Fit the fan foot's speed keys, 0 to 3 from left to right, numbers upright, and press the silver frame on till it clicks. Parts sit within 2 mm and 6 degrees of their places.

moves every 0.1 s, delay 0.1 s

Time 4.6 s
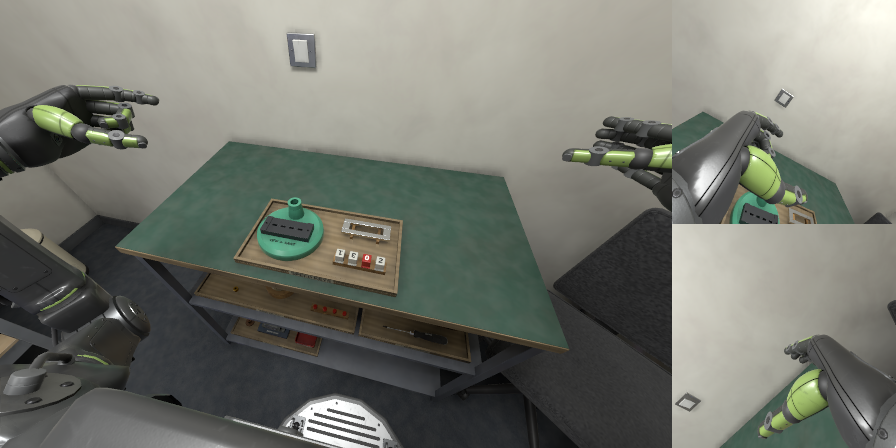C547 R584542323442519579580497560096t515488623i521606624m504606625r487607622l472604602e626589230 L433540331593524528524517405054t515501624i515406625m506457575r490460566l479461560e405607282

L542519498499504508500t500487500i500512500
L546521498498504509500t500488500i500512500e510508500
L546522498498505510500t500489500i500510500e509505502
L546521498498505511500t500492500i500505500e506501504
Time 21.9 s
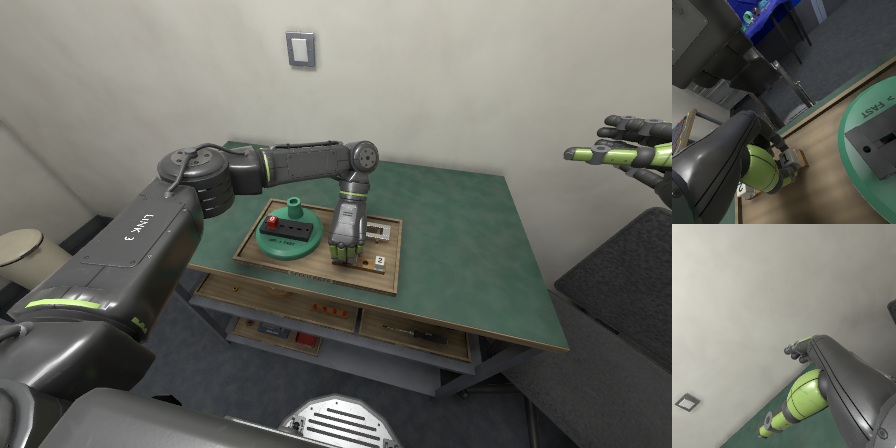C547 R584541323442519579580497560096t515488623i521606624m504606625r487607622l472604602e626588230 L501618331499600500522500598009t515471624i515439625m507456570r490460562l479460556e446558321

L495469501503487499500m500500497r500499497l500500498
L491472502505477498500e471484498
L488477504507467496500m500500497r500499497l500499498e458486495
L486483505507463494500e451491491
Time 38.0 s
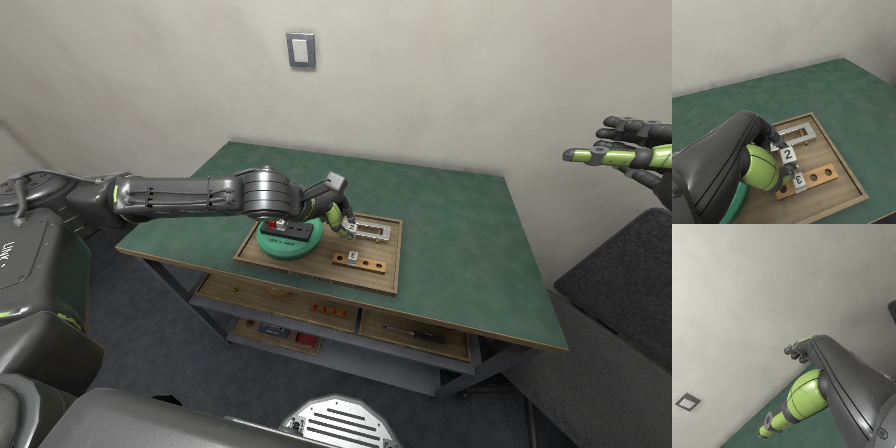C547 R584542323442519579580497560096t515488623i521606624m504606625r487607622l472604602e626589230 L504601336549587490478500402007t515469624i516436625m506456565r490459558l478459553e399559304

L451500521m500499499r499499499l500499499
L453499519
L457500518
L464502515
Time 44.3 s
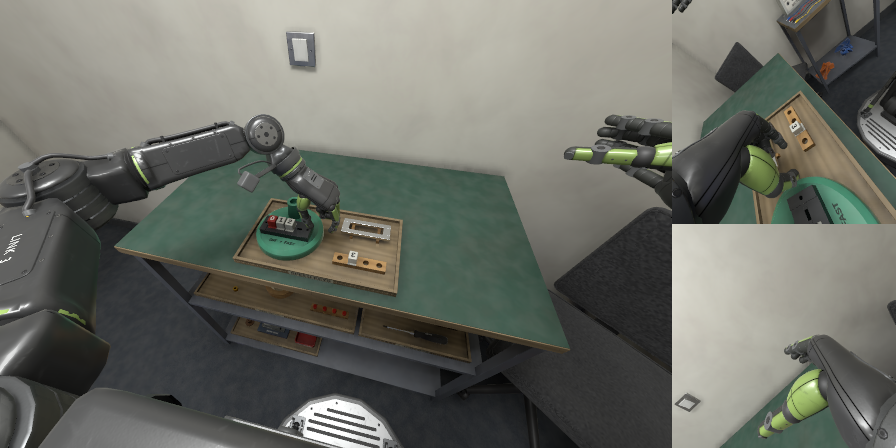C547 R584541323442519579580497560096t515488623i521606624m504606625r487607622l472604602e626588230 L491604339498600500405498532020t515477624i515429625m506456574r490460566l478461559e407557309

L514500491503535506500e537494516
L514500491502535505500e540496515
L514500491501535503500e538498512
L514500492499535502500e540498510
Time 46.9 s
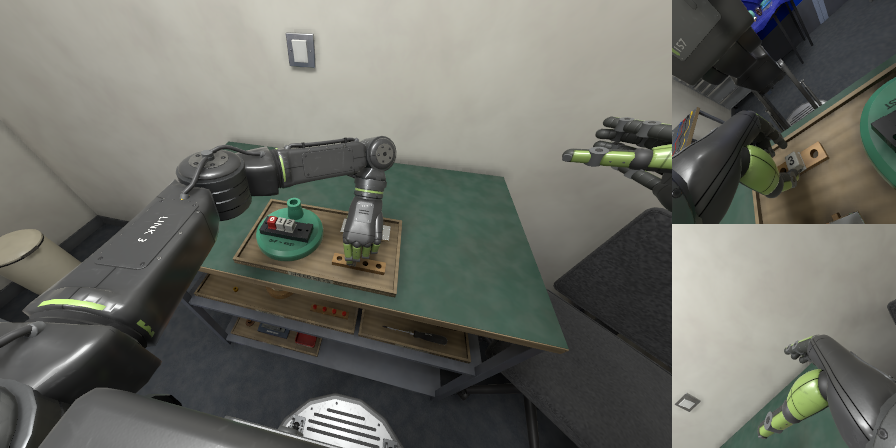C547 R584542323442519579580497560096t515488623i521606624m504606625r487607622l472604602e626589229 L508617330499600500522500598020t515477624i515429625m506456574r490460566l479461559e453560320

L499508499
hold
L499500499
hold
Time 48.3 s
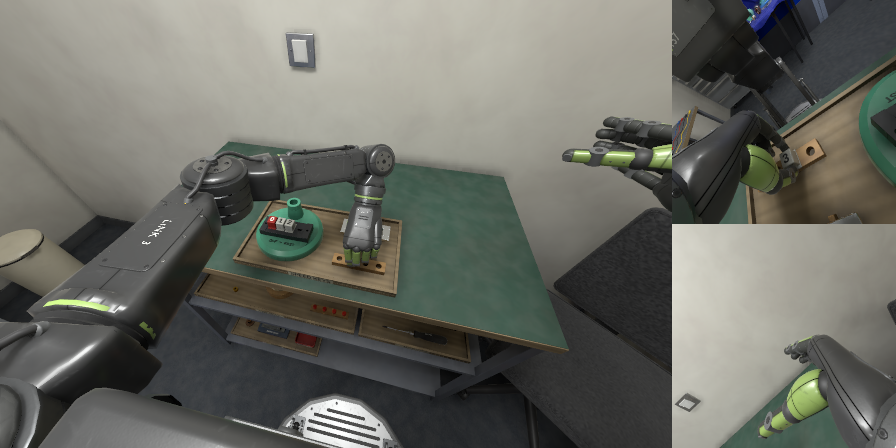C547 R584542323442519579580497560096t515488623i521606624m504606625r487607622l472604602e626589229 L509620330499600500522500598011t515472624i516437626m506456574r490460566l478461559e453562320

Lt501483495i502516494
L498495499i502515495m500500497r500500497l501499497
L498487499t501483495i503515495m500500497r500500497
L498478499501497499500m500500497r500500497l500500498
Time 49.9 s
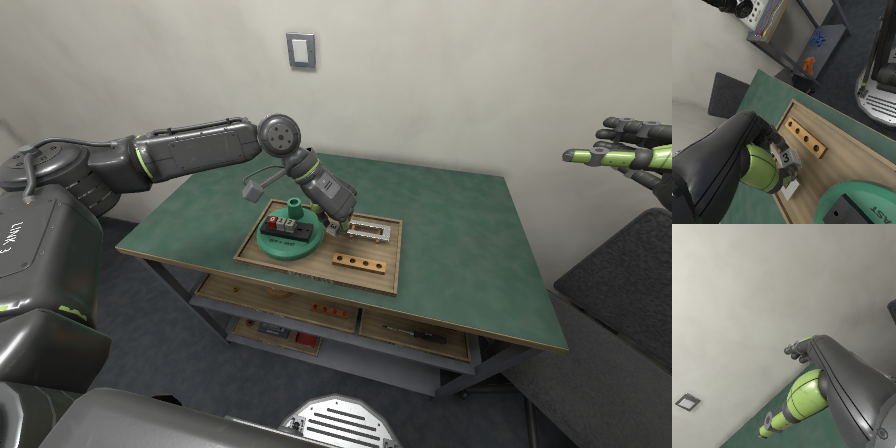C547 R584542323442519579580497560096t515488623i521606624m504606625r487607622l472604602e626589229 L497601336505597523411493545009t516471624i517438625m507455562r490458556l478458551e408552310

L487499507498463491500
L488498507497463491500
L488499507495463491500
L487499506494463492500
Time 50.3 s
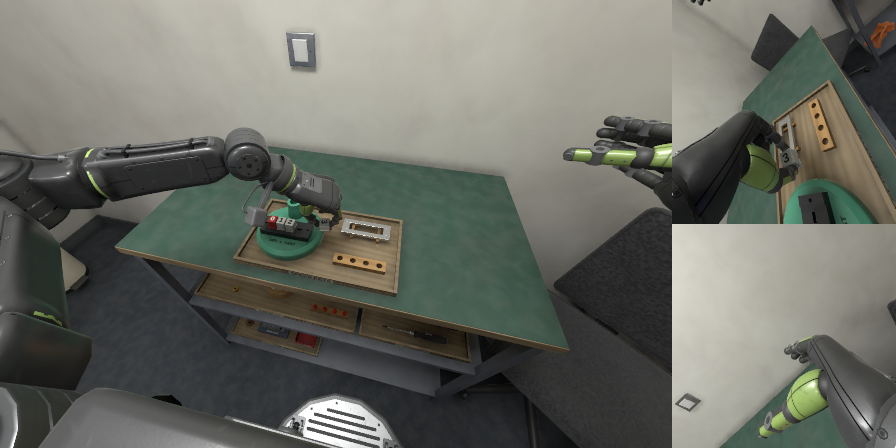C547 R584541323442519579580497560096t515488623i521606624m504606625r487607622l472604602e626589230 L492600339505597523401507492009t516471624i517438625m507455562r490458556l478458551e397551302

L487499507493463493500
L487499508493463494500
L486499509492462495500
L485499509491462497500
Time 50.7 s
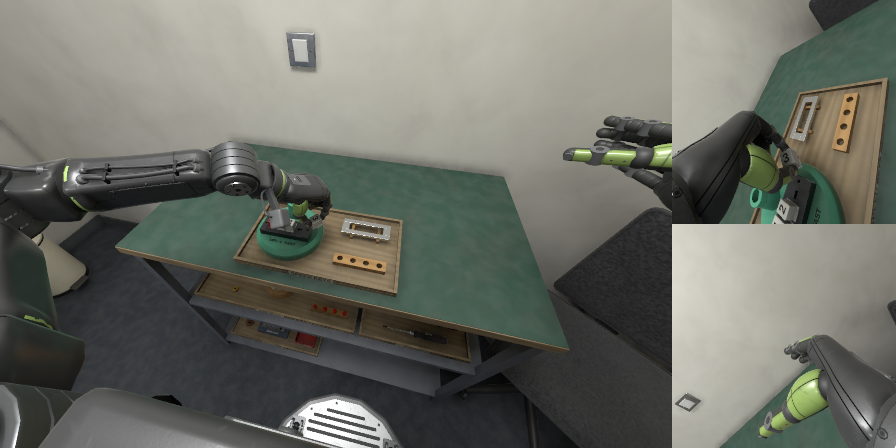C547 R584541323442519579580497560096t515488623i521606624m504606625r487607622l472604602e626589230 L487600342504599515420512441009t516471624i517438625m507455562r490458556l478458551e392552298

L485500509491462498500e507497507
L484503510491464499500e510497509
L482506511492467500500e509498508
L485508509494476501500
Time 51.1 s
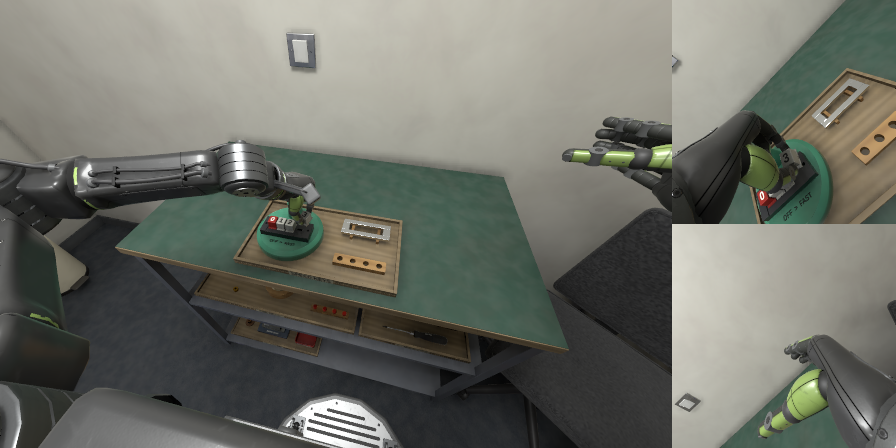C547 R584542323442519579580497560096t515488623i521606624m504606625r487607622l472604602e626589230 L480602347502600503463504407009t516471624i517438625m507455562r490458556l478458551e394552301

L491510505497488501500
L496508501
hold
hold
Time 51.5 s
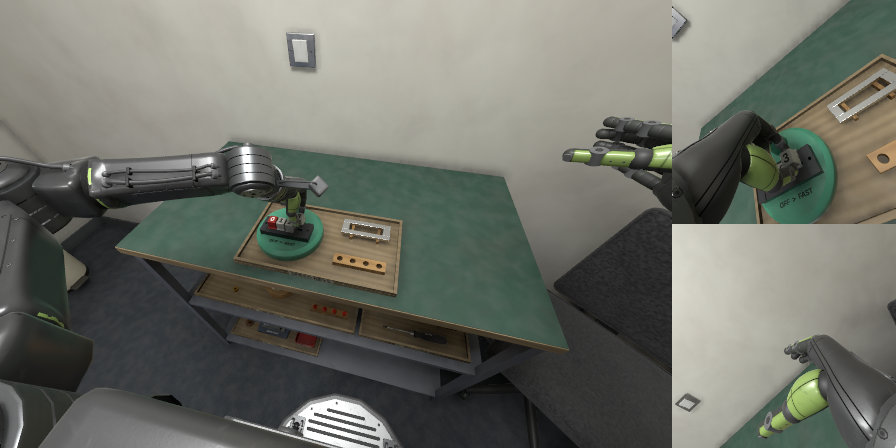C547 R584542323442519579580497560096t515488623i521606624m504606625r487607622l472604602e626589230 L476606348501600499479499402009t516471624i517438625m507455562r490458556l478458551e396553302

hold
L500499499
hold
L500499499
L500499499
hold
L500499499
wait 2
L497500500500499501500
L496502500500498501500
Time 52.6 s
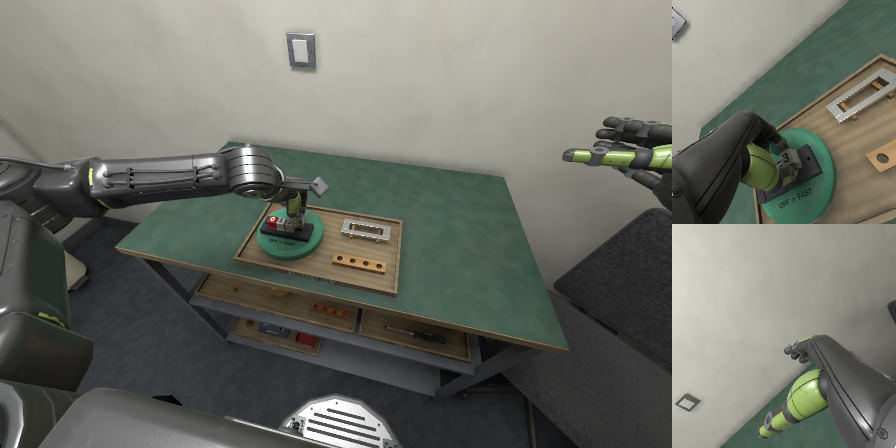C547 R584542323442519579580497560096t515488623i521606624m504606625r487607622l472604602e626589230 L477606348501600499478500402009t516471624i517438625m507455562r490458556l478458551e397553302

L497504500
L498505499
L499505499
L499505499500500501500
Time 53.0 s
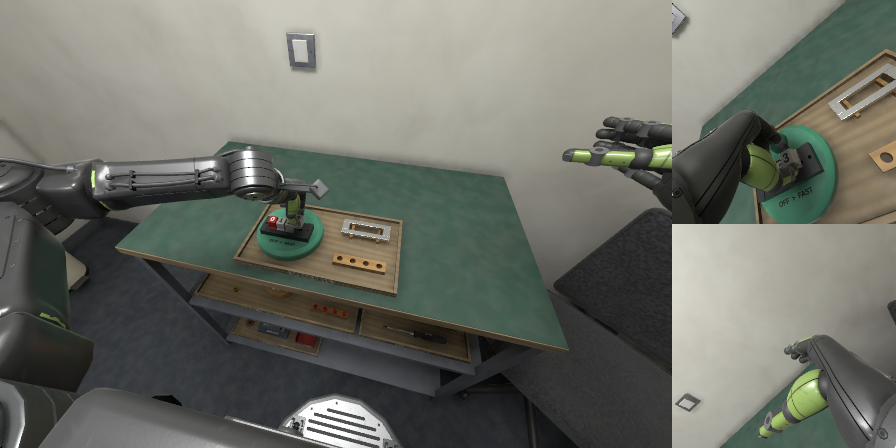C547 R584542323442519579580497560096t515488623i521606624m504606625r487607622l472604602e626589230 L476607349500600499480499402009t516471624i517438625m507455562r490458556l478458551e397554302

L500504500
L500502500500500500500
L500502499
L499502499
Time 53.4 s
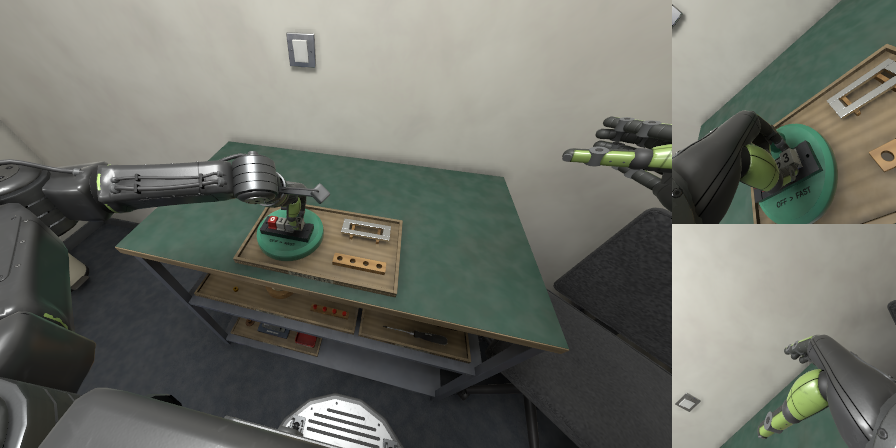C547 R584542323442519579580497560096t515488623i521606624m504606625r487607622l472604602e626589230 L476610349499600499480499402009t516471624i517438625m507455562r490458556l478458551e397554303

L499503499
L499504499
L499505499
L500504499
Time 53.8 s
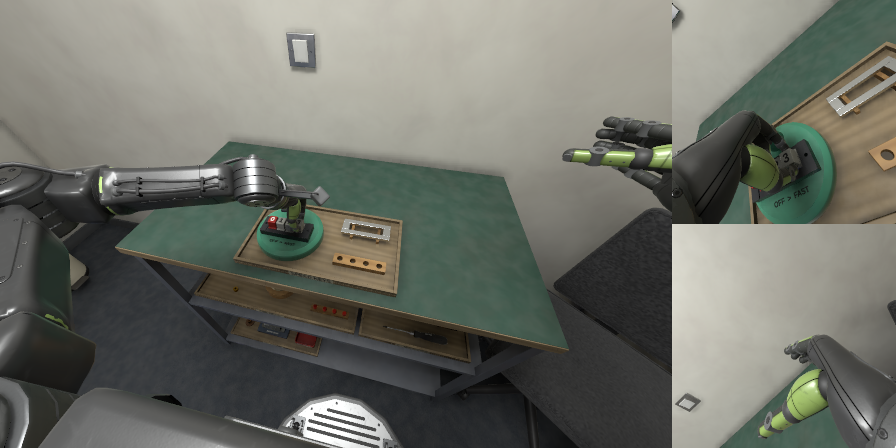C547 R584542323442519579580497560096t515488623i521606624m504606625r487607622l472604602e626589230 L475611349499600499480499402009t516471624i517438625m507455562r490458556l478458551e397555303

L500502499
hold
L499500499
hold
Lt502488496i501511496r500499500
Lt500496499i500504499
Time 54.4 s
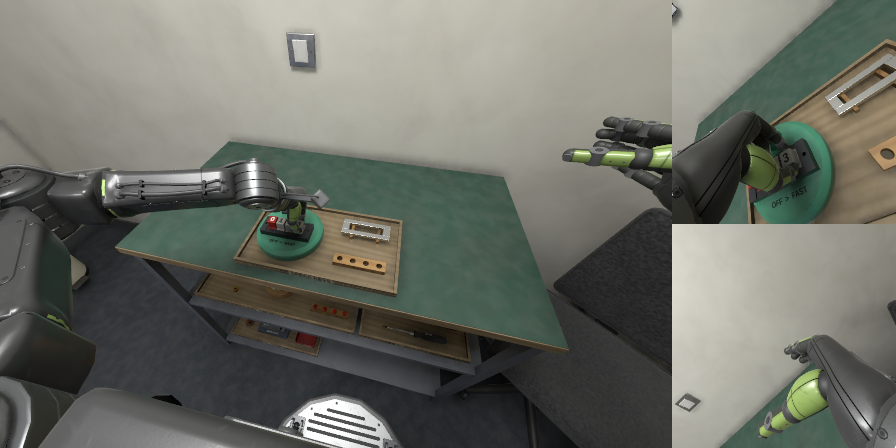C547 R584542323442519579580497560096t515488623i521606624m504606625r487607622l472604602e626589230 L476613349499600499480499402009t516471624i517438625m507455562r490458556l478458551e397556303

Lt500501500i500499500r500501500
Lt500503500i500497500r500501500
Lt500505500i500495500
Lt500517500i500482500m500501505r500500503l500501501
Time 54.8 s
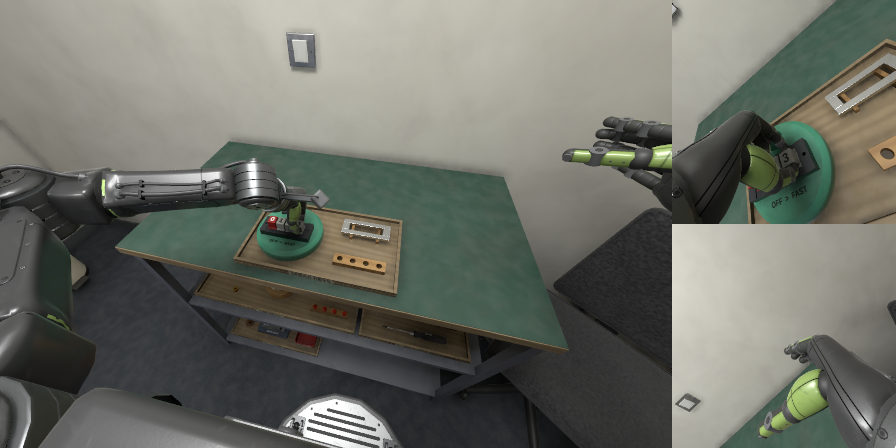C547 R584542323442519579580497560096t515488623i521606624m504606625r487607622l472604602e626589230 L475613349499600499480499402012t516472624i516436625m507455562r490458556l478458551e397556303

Lt500519500i500478500m500502507r500501504l501503503
Lt499515500i499483500m500501508r500501507l501502505
Li499493500m500500507l500501503
Lr500500504l500500502
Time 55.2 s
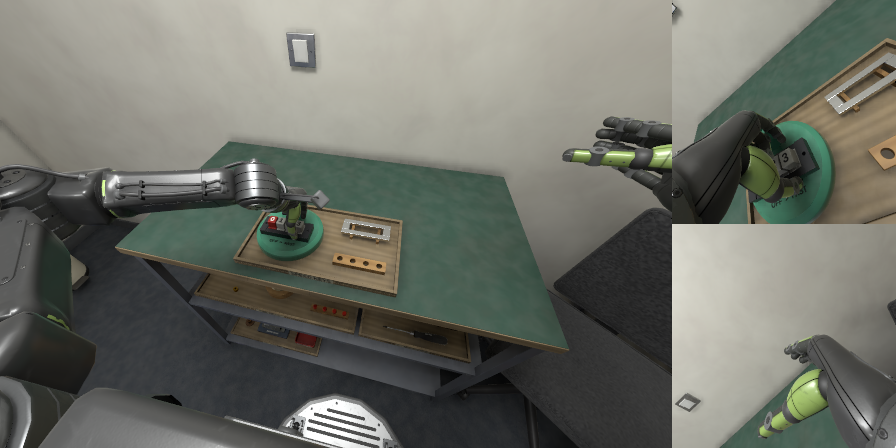C547 R584542323442519579580497560096t515488623i521606624m504606625r487607622l472604602e626589230 L475613349499600499480499402039t516490624i516415625m507457569r490459560l479461554e397556303

Lm500500503l500500502
Lr500500502
Lr500500502
Ll501500502
L500497499
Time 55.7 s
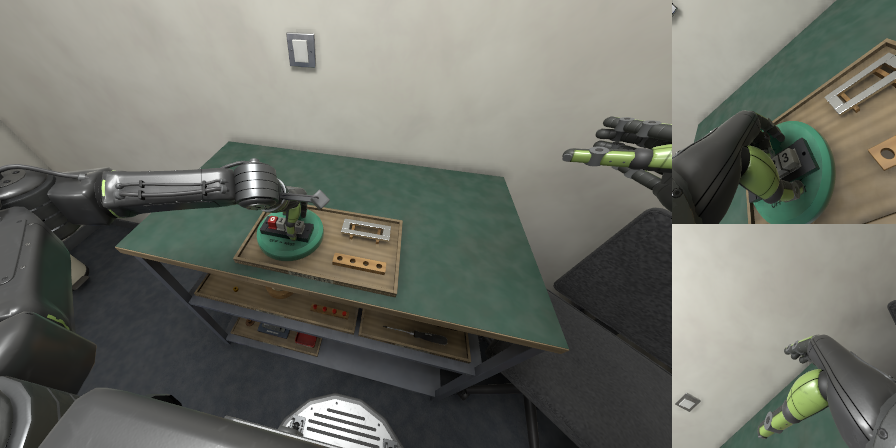C547 R584542323442519579580497560096t515488623i521606624m504606625r487607622l472604602e626589230 L475613349499600499480499402042t515493624i515414626m507456574r490460565l478461558e397556303

L500491499
L502484500500500499500l500500501
L511479502499500496500
L523479504498500492500
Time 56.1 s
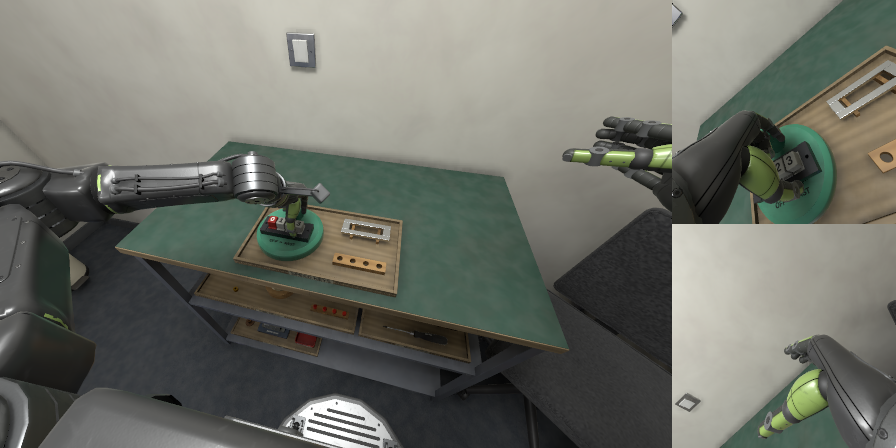C547 R584542323442519579580497560096t515488623i521606624m504606625r487607622l472604602e626589230 L476608349500600499480499402042t515493624i515414626m507456574r490460566l479461559e397555303

L535486507497501487500e516498512
L543494509497501484500e519503513
L544499509497501482500e519509512
L543501509497501482500
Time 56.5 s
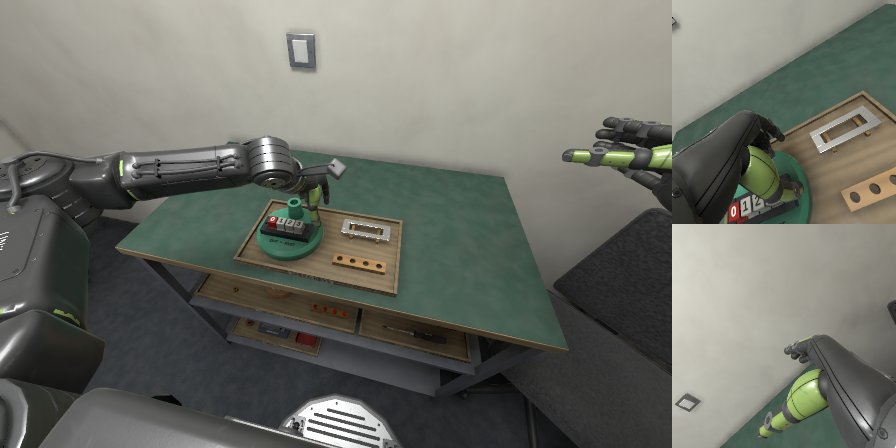C547 R584542323442519579580497560096t515488623i521606624m504606625r487607622l472604602e626589229 L493604353519598495479499402042t515492624i515414626m507456574r490460566l478461560e403554307

L540506509497500482500
L536513507497500484500
L523521504498500487500
L511524502499500491500
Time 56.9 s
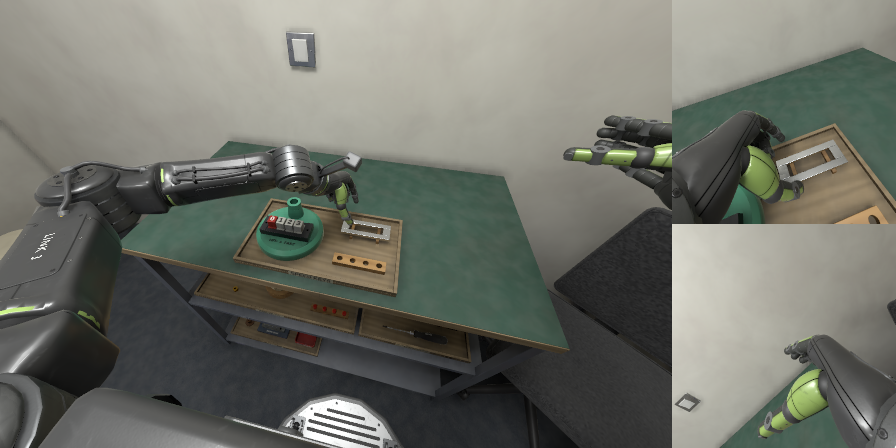C547 R584541323442519579580497560096t515488623i521606624m504606625r487607622l472604602e626588230 L510607356542590490478499402042t515492624i515414626m507456574r490460566l478461560e410561311

L502520501499500495500
L499513500500500497500
L498506499
hold
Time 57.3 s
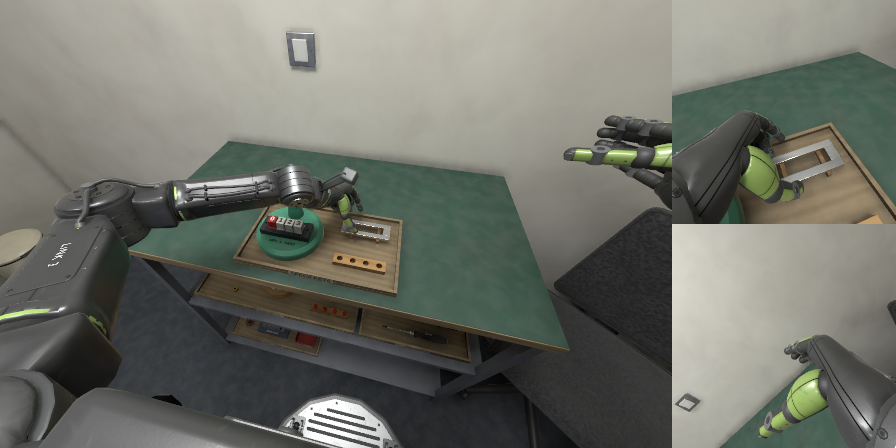C547 R584541323442519579580497560096t515488623i521606624m504606625r487607622l472604602e626588230 L512615357549587489478500402042t515492624i515414626m507456574r490460566l478461560e411568311

hold
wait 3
L498499500
hold
hold
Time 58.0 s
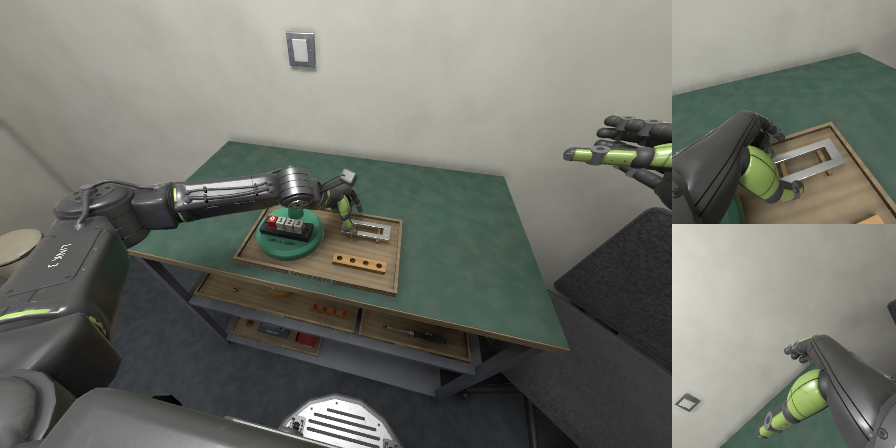C547 R584541323442519579580497560096t515488623i521606624m504606625r487607622l472604602e626588230 L512615357549587489478500402042t515492624i515414626m507456574r490460566l478461560e411568310

hold
L499504499
L499510499
L499515499e502504500
L499515500
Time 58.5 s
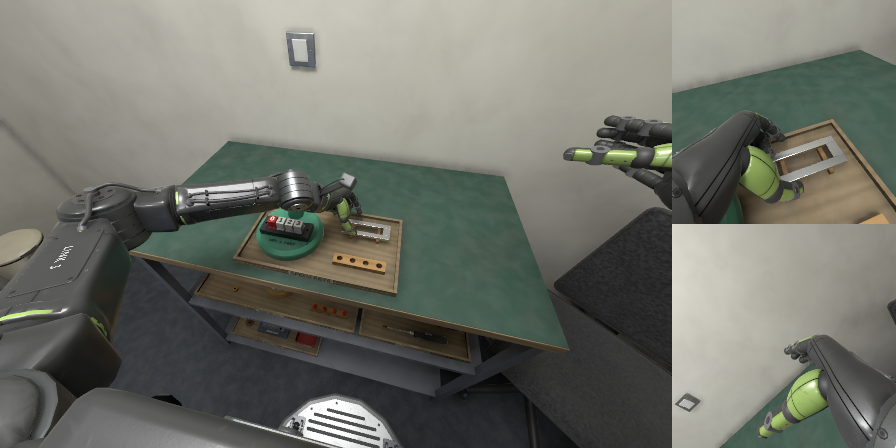C547 R584541323442519579580497560096t515488623i521606624m504606625r487607622l472604602e626588230 L512618357548587489478500402042t515492624i515414626m507456574r490460566l478461560e411569310

L499512500500500500500
L499509499
hold
hold
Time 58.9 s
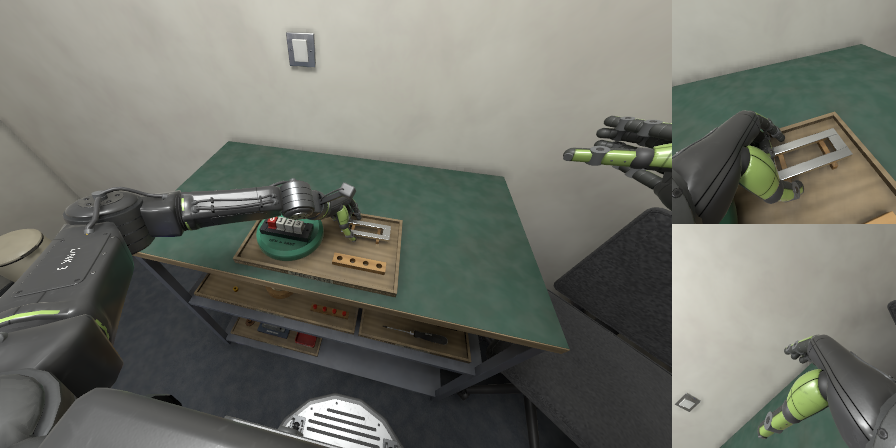C547 R584541323442519579580497560096t515488623i521606624m504606625r487607622l472604602e626589230 L512624357548587489478500402042t515492624i515414626m507456574r490460566l478461560e411571310

hold
Lt500495500i500504500
hold
Lt500495500i500504500
Lt500501500i500505500
Li500505500
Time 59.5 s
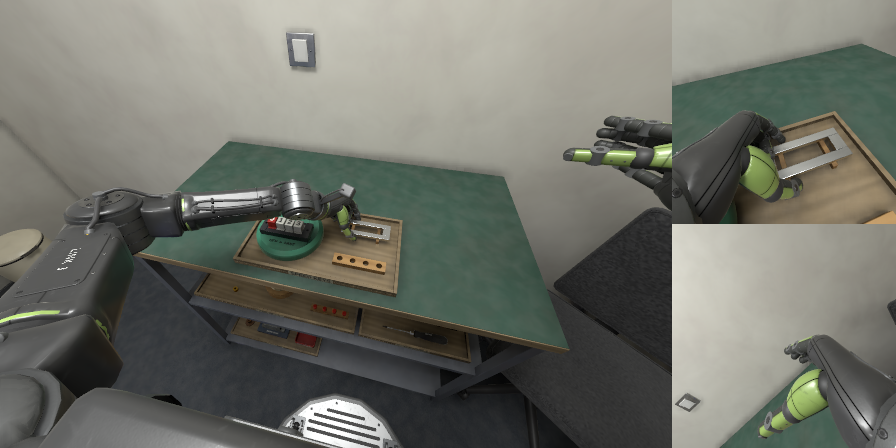C547 R584541323442519579580497560096t515488623i521606624m504606625r487607622l472604602e626589230 L512624357548587489478500402037t515489624i515418626m507456574r490460566l478461560e411572310

Li500505500
Li500505500
Lt500494500i500505499
Lt501483498i501515497m500500498r500500498l501500498
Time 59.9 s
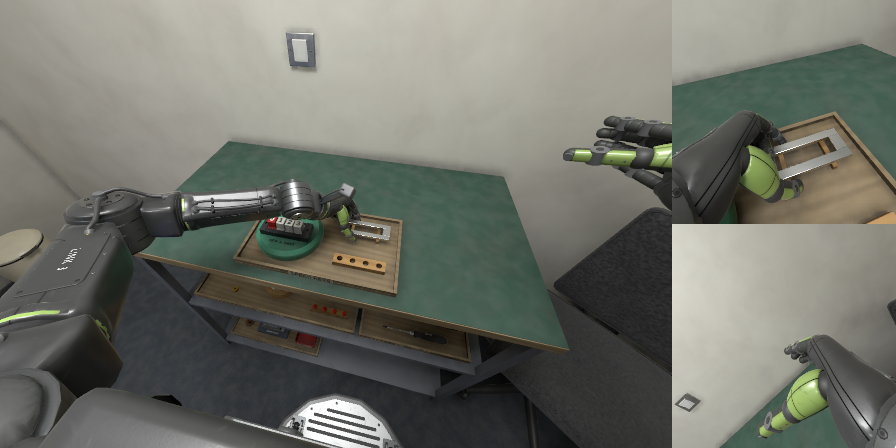C547 R584541323442519579580497560096t515488623i521606624m504606625r487607622l472604602e626589230 L512624357548587489478500402035t515491624i515424626m507456574r490460566l478461560e411572310

Lt501473496i502523494m500500497r500500497
L499496499t501473495i503524494l501500497
L499489499t501473495i503525493m500500497r500500497l501500497
L498479500i503526493m500500497r500500497
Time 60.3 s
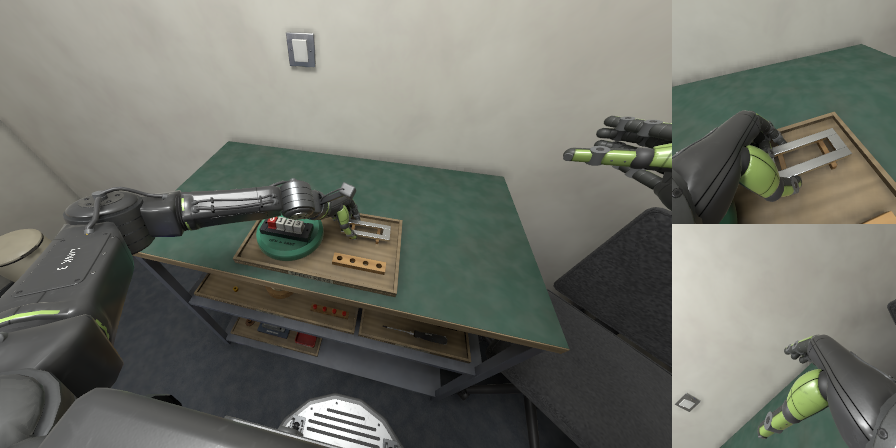C547 R584541323442519579580497560096t515488623i521606624m504606625r487607622l472604602e626589230 L512623357548587489478500402029t515486624i515427625m507456571r490460563l479461557e411571310

L499470499m500500497l500500498
L494464498501501500500m500500497r500500497l500500498
L484460497502501499500
L471467496504500499500m500500497r500499497l500499498e474483487
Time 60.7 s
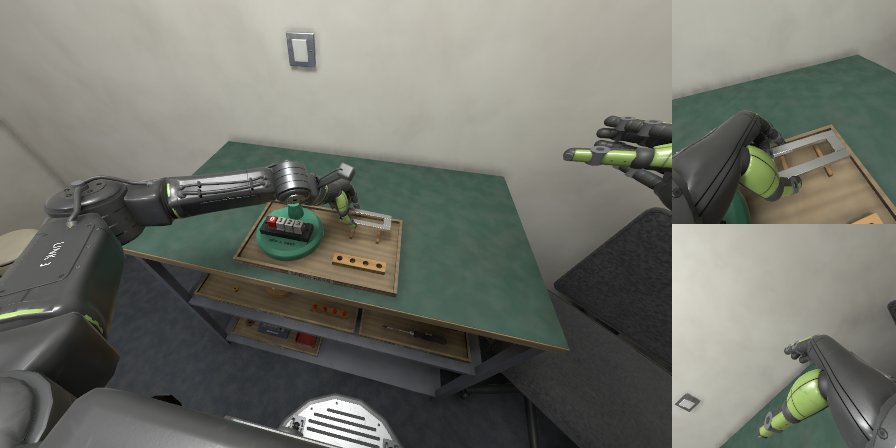C547 R584541323442519579580497560096t515488623i521606624m504606625r487607622l472604602e626589229 L510610356548587490477501403029t515486624i514427625m507456567r490460560l479461554e410566310

L459482494505500499500e464487478
L451493494505500499500m500500497r500499498l500499498
L448498494505500499500
L449499494505500499500
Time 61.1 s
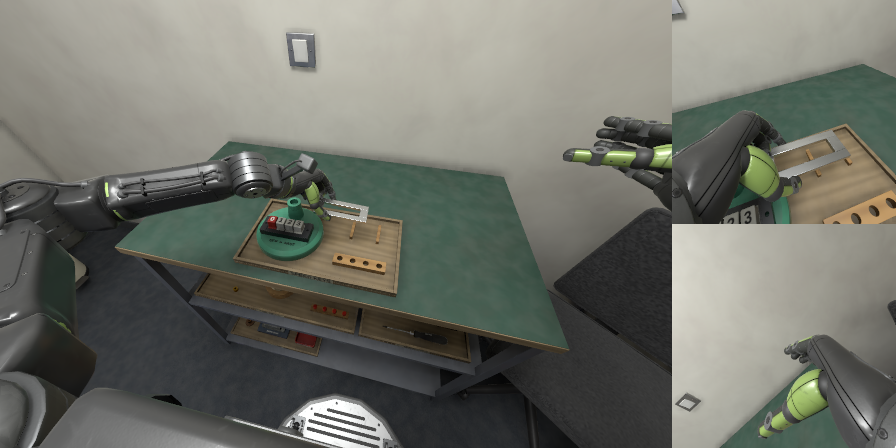C547 R584541323442519579580497560096t515488623i521606624m504606625r487607622l472604602e626589229 L493603355550587496478508403029t515486624i514427625m507456564r490459558l479460552e396561301

L450500494505500498500m500499499r499499499l500499499
L454500494504500499500
L458500495503500499500
L464501496502500499500r500499499
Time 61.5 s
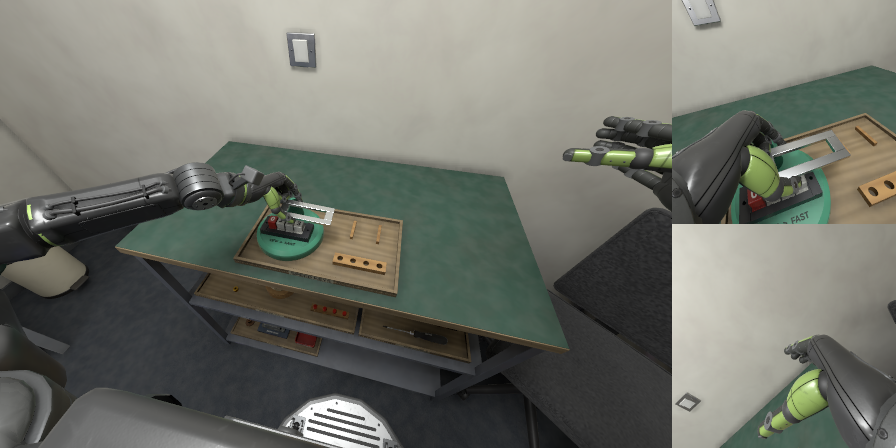C547 R584541323442519579580497560096t515488623i521606624m504606625r487607622l472604602e627589230 L472603352551586502478515404030t515486624i514427625m507455563r490458557l478459551e381560285

L471504497502500500500
L480506497
L489507498
L496506499
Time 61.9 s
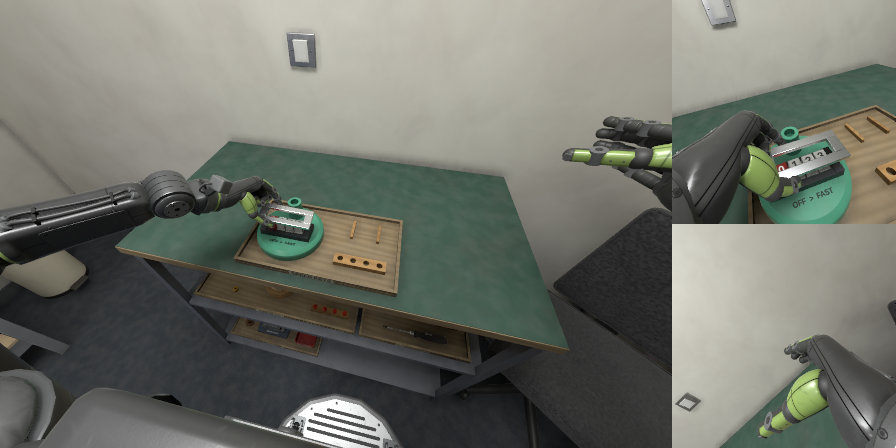C547 R584541323442519579580497560096t515488623i521606624m504606625r487607622l472604602e627589230 L461605351551586504478518404030t515486624i514427625m507455563r490458556l478459551e376558275

hold
hold
hold
hold
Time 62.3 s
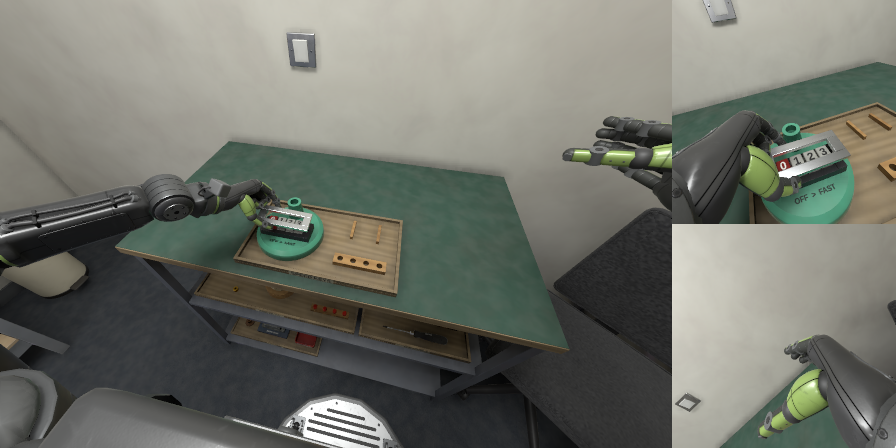C547 R584541323442519579580497560096t515488623i521606624m504606625r487607622l472604602e626589230 L461607351551586504478517404030t515486624i514427625m507455563r490458556l478459551e376558274

hold
hold
L501498499
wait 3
L501502500500502499500t501473494r500499500
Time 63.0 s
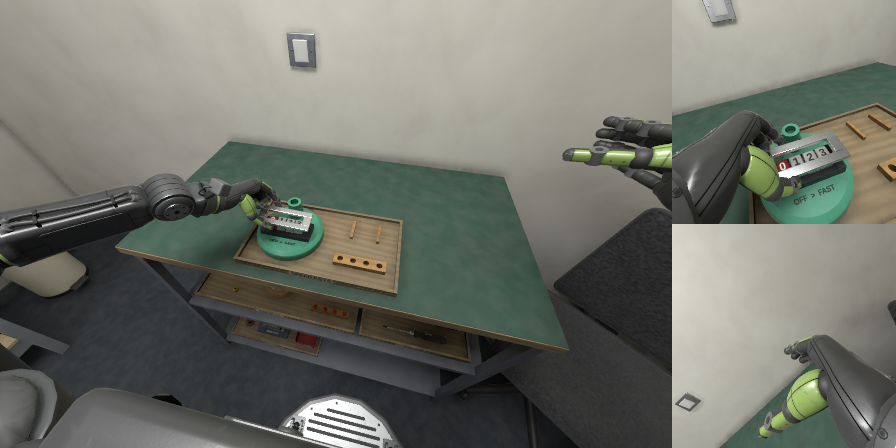C547 R584541323442519579580497560096t515488623i521606624m504606625r487607622l472604602e626589230 L461607351551586504478517404030t515486624i514427625m507455563r490458556l478459551e376558274

L501504501500504498500
L500505500
L499503500
L498501499
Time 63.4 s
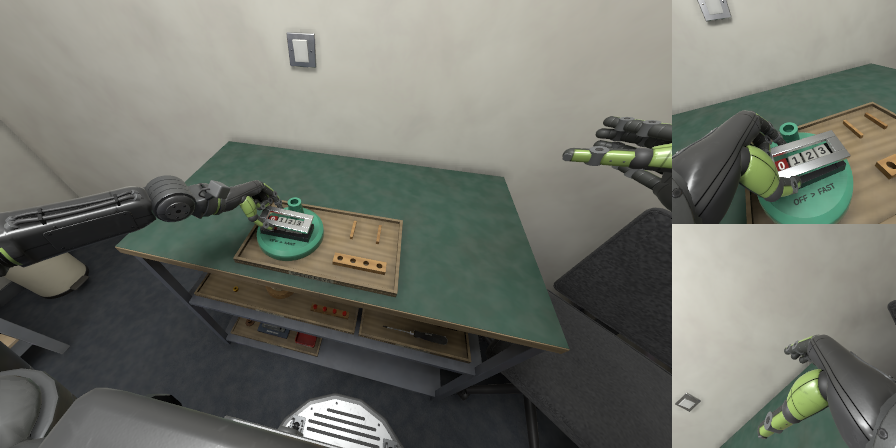C547 R584542323442519579580497560096t515488623i521606624m504606625r487607622l472604602e626589230 L461609352553585502475518405029t514485624i514427625m507455563r490457556l478459551e376559275

L498500499
L498502499499500497500
L498503500499501495500
L499501502499500496500
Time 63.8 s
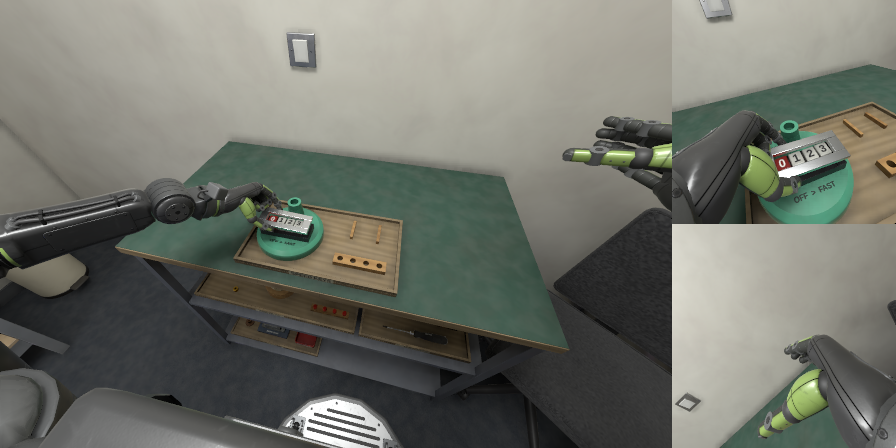C547 R584541323442519579580497560096t515488623i521606624m504606625r487607622l472604602e626589230 L461610352555583501475518405029t514485624i514427625m507455563r490457556l478459551e376559275

L501500502499500499500
L502501502494500502500
L502502502488500504500
L502502500488500504500e506497512
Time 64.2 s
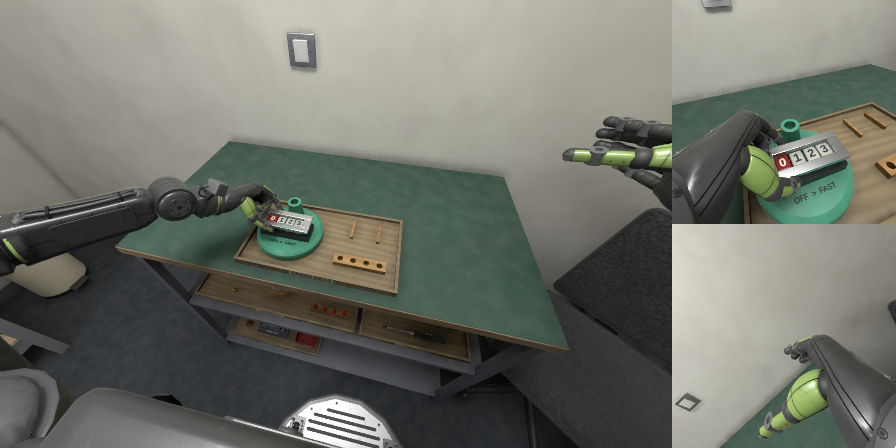C547 R584541323442519579580497560096t515488623i521606624m504606625r487607622l472604602e627589230 L461611353555583496475511404029t514486624i514427625m507455563r490457556l478459551e376559276

L501503499492500503500
L500504499
L499505499
L499504499500500500500
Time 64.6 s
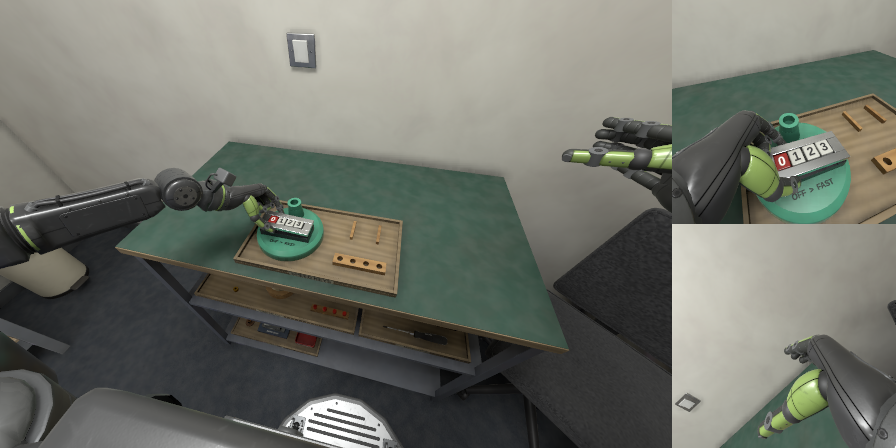C547 R584542323442519579580497560096t515488623i521606624m504606625r487607622l472604602e626589230 L461613352553584487475501403029t514485624i514427625m507455563r490457556l478459551e378559280

L500504499500500499500
L500502499
hold
hold
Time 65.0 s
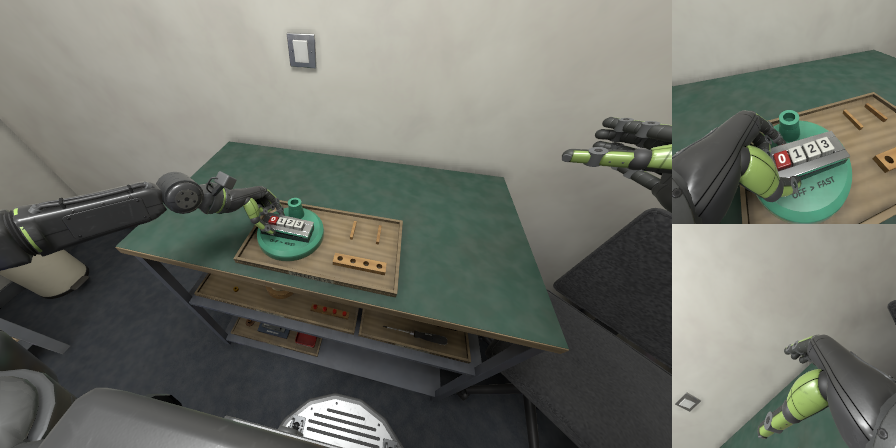C547 R584542323442519579580497560096t515488623i521606624m504606625r487607622l472604602e626589230 L461614352553584487475501403029t514486624i514427625m507455563r490457556l478459551e378560280

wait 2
Lt500486498i502513497
Lt500501500i500501500
Lt500502500i500498500
Lt500504500i500496500
Lt500505500i500492500m500501503r500501502l500501501
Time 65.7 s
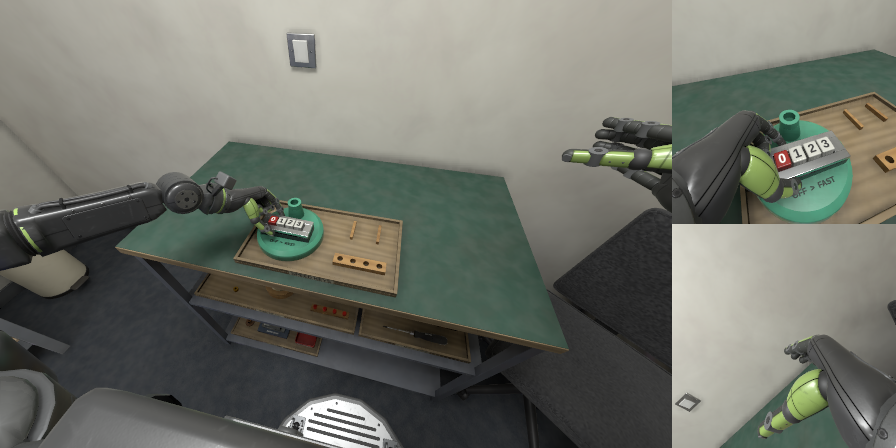C547 R584542323442519579580497560096t515488623i521606624m504606625r487607622l472604602e626589230 L461615352553584487475501403033t514488624i514425625m507455563r490457556l478459551e378560280

Lt501504500i501492500m500501506r500500504l501503503
Lt501500500i501495500m500500507r500501505l501502505
Lt501497500i501499500m500500506r500503505
Lm499500506r500503504
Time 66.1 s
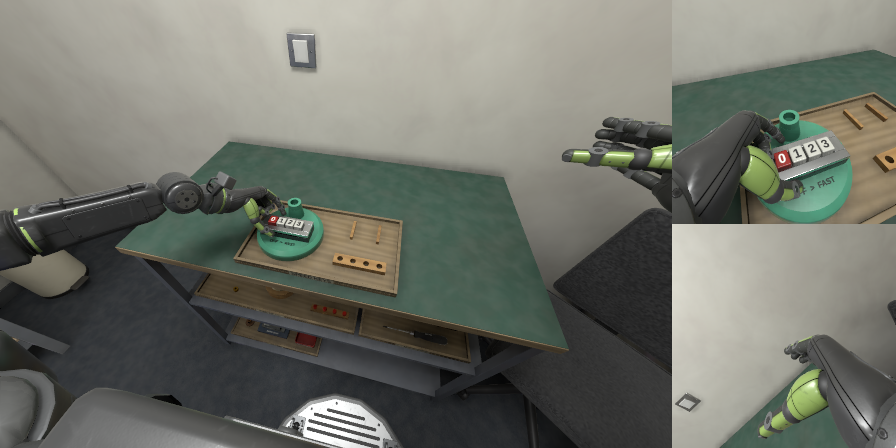C547 R584542323442519579580497560096t515488623i521606624m504606625r487607622l472604602e626589230 L461615352553584487475501403040t515491624i515417625m507456569r490458560l479461555e378560280

Lr500502503l500499503
L500497499r500500502
L500494499m500500501r500500502l500500503
L500492499
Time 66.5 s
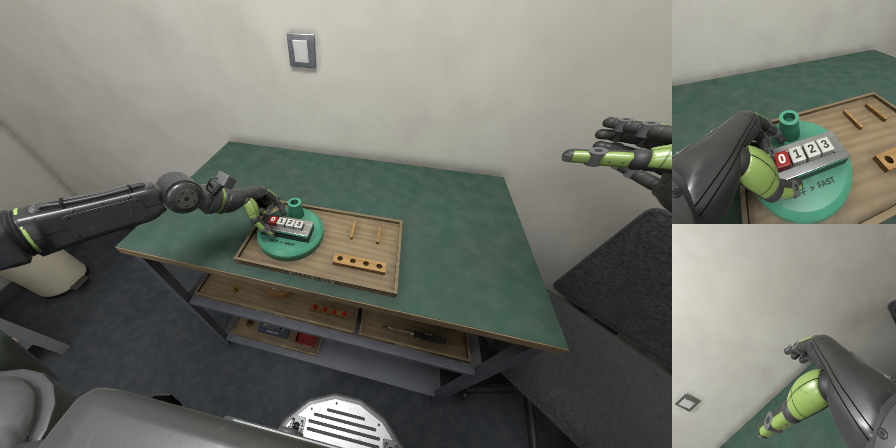C547 R584542323442519579580497560096t515488623i521606624m504606625r487607622l472604602e626589230 L461614352553584487475501403037t515489624i515418625m506456574r490460564l478460558e378560280

L500491499r500500501
L500492498
L500495498
L500498499
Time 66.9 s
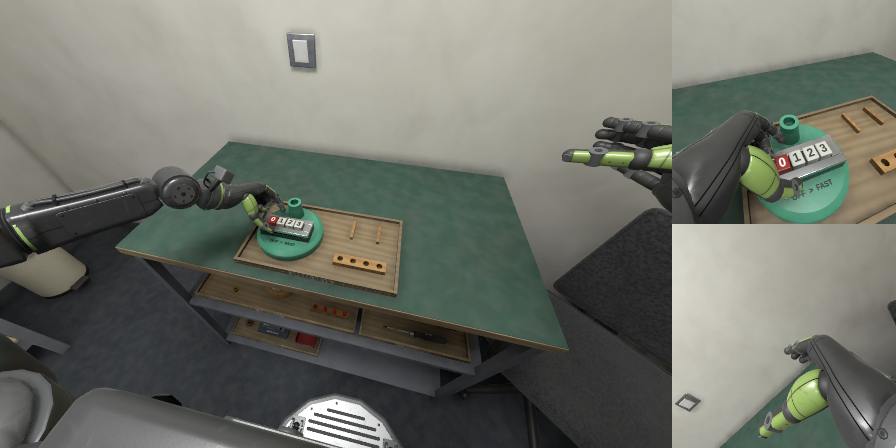C547 R584542323442519579580497560096t515488623i521606624m504606625r487607622l472604602e626589230 L461611352553584487475501403037t515489624i515418625m506456574r490460566l478461559e378559279

hold
hold
Lt500488500i500512500
L501499499
L503499498500500501500t500489500i500512500
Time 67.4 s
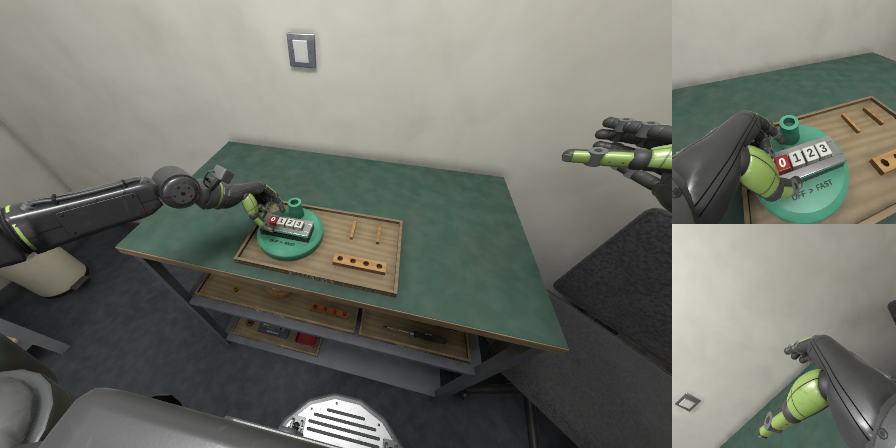C547 R584542323442519579580497560096t515488623i521606624m504606625r487607622l472604602e626589230 L461611352553584487475501403029t515484624i515423625m506456574r490460566l478461559e378559279

L506499497500499502500t500496500i500505500
L508499497500499502500t500498500i500504500
L509499497501499503500t500498500
L509499496i500503500
